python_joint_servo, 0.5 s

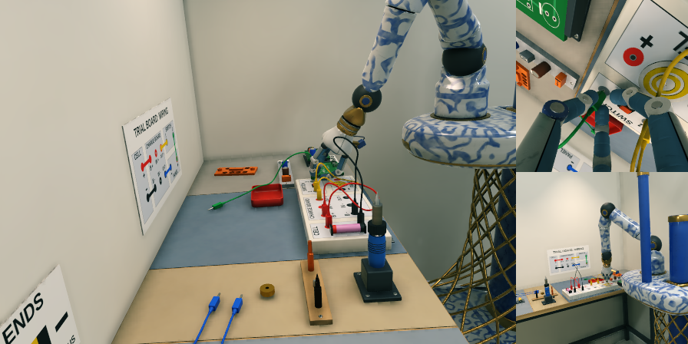R joints -50 43 -28 129 48 -12 -106, 493 88 865, 50 -23 -84, 7 97 -23, 14, tips 0 -14 150, 17 10 146, -11 6 149. Torso joints 588. Base. Camera 617 1180 1234, 4 -95 -31, -100 -2 -8
arm.servo_j([-0.879, 0.758, -0.484, 2.258, 0.836, -0.211, -1.848])
arm.gripper.move(0.014)
arm.move_thumb(0.000, -0.014, 0.150)
arm.move_index(0.017, 0.010, 0.146)
arm.move_middle(-0.011, 0.006, 0.149)
torso.move(0.588)
base.move(0.000, 0.000, 0.000)

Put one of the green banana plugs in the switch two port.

arm.servo_j([-0.848, 0.742, -0.516, 2.214, 0.812, -0.056, -1.884])
arm.gripper.move(0.000)
arm.move_thumb(0.000, -0.015, 0.146)
arm.move_index(0.014, 0.008, 0.146)
arm.move_middle(-0.014, 0.008, 0.146)
